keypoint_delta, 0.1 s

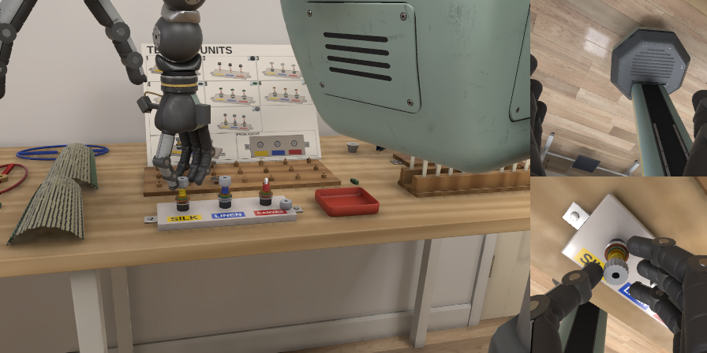R -137 282 775, 0 100 -1, 50 1 87, 29, tips 0 -23 145, 23 16 145, 0 24 147, -23 16 145. L -208 74 515, 0 100 0, 81 0 59, 126, tips 0 76 145, 23 -74 147, 0 -74 147, -23 -74 147. Base. Camera 356, 1 34 94, 100 -2 0

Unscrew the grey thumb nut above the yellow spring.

R499500498479501515522500485t500496500i500506501r500506501 L500500499499500500499500500 B500500500
